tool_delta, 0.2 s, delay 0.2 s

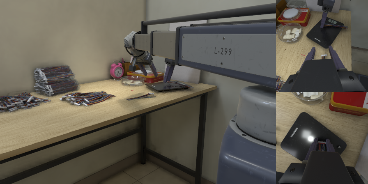R 167 259 1293, -22 96 16, 60 0 80, 29. L 62 195 1127, 35 70 63, 87 0 -49, 47. Camera 1040, 0 25 97, 100 0 0

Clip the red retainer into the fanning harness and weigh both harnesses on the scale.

R497500507500500500471 L495501505
